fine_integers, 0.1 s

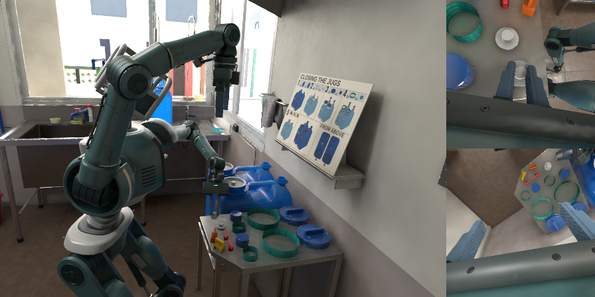R 352 -24 1316, 0 0 -100, 0 100 0, 110. L 317 176 842, 9 -62 -78, -99 -15 0, 16. Base. Camera 467 -880 1482, -12 94 -32, 99 14 6
35229,-2359,131579,-13,-31416,-19,11000,31683,17620,84218,19790,-17045,7012,1650,0,0,0

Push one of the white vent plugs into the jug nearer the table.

35180,-2374,131604,-10,-31420,-19,11000,33042,19287,88720,21032,-15994,7353,752,-10,2,1
